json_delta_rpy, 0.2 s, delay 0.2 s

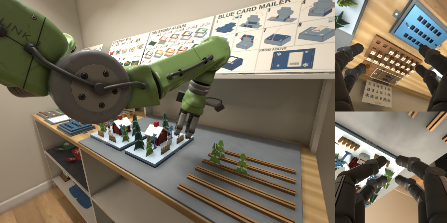R 441 -176 139, 0 38 -93, -85 -48 -20, 13, tips 18 -14 146, 18 15 146, -18 14 147, -18 -14 147. L 412 465 235, 17 13 -98, -53 85 2, 85, tips 18 50 147, 18 -51 146, -18 -51 146, -18 51 146. Base. Camera 36 -446 348, 75 61 -27, 62 -78 -5

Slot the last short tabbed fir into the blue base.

{"right": {"position": {"x": 7.5, "y": -17.1, "z": 0.6}, "rotation": {"roll": 2.9, "pitch": 3.4, "yaw": -6.9}}}
